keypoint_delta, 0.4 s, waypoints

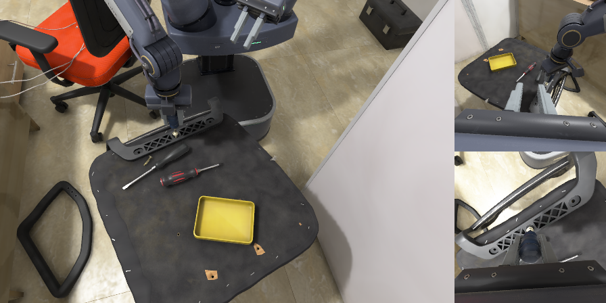R -118 640 482, 0 100 0, 100 0 4, 30. L 59 438 577, -44 57 -69, -85 0 53, 26. Camera 1275, 5 86 51, 100 -6 0

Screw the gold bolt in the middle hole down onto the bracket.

R501504499537500517462500483 L500500500501500500501500499
